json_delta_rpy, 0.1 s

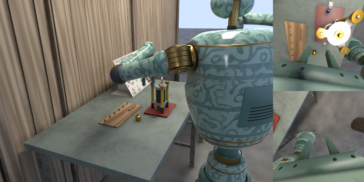R 421 -327 333, -1 0 -100, 17 -99 0, 48. L 469 226 191, 1 0 -100, -76 -64 -1, 50. Base. Camera -775 661 654, 90 -26 -36, -29 -96 -4

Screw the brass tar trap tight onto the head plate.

{"left": {"position": {"x": -7.8, "y": 7.0, "z": -13.6}, "rotation": {"roll": 0.0, "pitch": 0.0, "yaw": 6.9}}}
